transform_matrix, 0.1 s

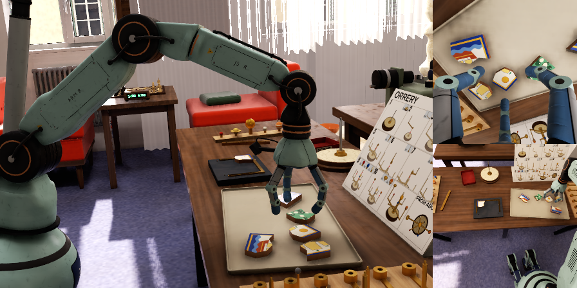R 508 -258 837, -8 -1 -100, 94 32 -8, 80, tips 0 -48 147, 42 24 147, -42 24 147. Base. Camera 81 -1173 1243, 27 93 -25, 95 -29 -6
matrix: -0.319 0.944 -0.079 0.508 0.948 0.319 -0.011 -0.258 0.015 -0.079 -0.997 0.837; gripper: 0.080; thumb: 0.000 -0.048 0.147; index: 0.042 0.024 0.147; middle: -0.042 0.024 0.147
base: 0.000 0.000 0.000

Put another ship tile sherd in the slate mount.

matrix: -0.344 0.936 -0.080 0.506 0.939 0.343 -0.022 -0.279 0.007 -0.083 -0.997 0.817; gripper: 0.081
